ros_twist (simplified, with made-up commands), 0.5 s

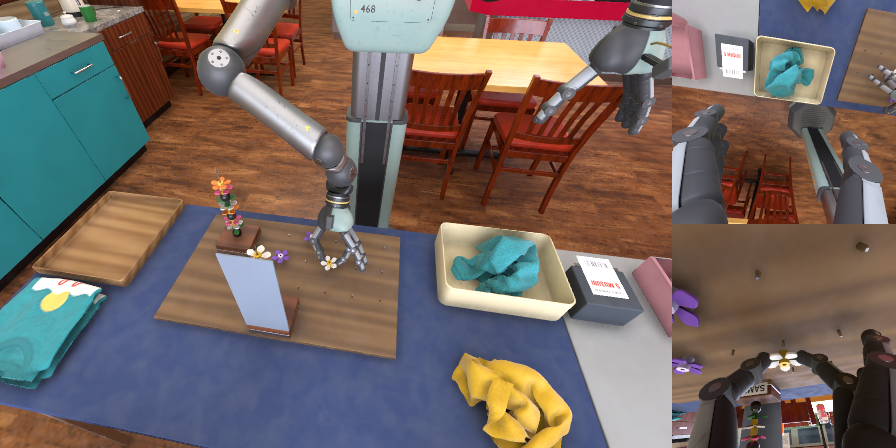R 531 -105 45, 47 -6 -88, 20 98 4, 27, tips 0 -24 145, 23 89 140, 0 21 146, -23 91 138. L 468 355 438, 0 0 -100, 0 -100 0, 126, tips 0 76 145, 23 -74 147, 0 -74 147, -23 -74 147. Base. Camera 1045 -38 718, -69 -7 -72, -10 99 0

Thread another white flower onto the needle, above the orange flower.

right_twist: {linear: {x: -0.048, y: -0.099, z: 0.153}, angular: {x: -0.01, y: -0.01, z: 0.39}}
right_gripper: {position: 0.011}
right_thumb: {thumb_x: 0.000, thumb_y: 0.000, thumb_z: 0.000}
right_index: {index_x: 0.000, index_y: 0.000, index_z: 0.000}
right_middle: {middle_x: 0.000, middle_y: 0.000, middle_z: 0.000}
right_ring: {ring_x: 0.000, ring_y: -0.006, ring_z: 0.004}
left_twist: {linear: {x: 0.000, y: 0.000, z: 0.000}, angular: {x: 0.00, y: 0.00, z: 0.00}}
left_gripper: {position: 0.126}
left_thumb: {thumb_x: 0.000, thumb_y: 0.000, thumb_z: 0.000}
left_index: {index_x: 0.000, index_y: 0.000, index_z: 0.000}
left_middle: {middle_x: 0.000, middle_y: 0.000, middle_z: 0.000}
left_ring: {ring_x: 0.000, ring_y: 0.000, ring_z: 0.000}
cmd_vel: {linear: {x: 0.000, y: 0.000}, angular: {z: 0.000}}
